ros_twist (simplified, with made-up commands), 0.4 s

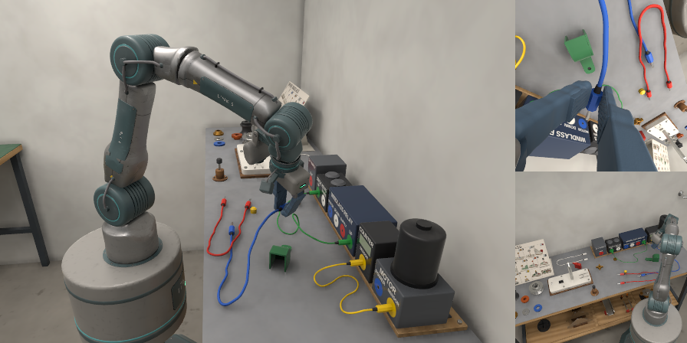R 471 -115 158, -1 38 -92, -62 72 31, 15. Base. Camera 425 -893 586, -2 92 -40, 100 2 0

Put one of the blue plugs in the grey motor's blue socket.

twist: {linear: {x: 0.139, y: -0.191, z: -0.087}, angular: {x: 0.02, y: 0.00, z: -0.67}}
gripper: {position: 0.000}
cmd_vel: {linear: {x: 0.000, y: 0.000}, angular: {z: 0.000}}
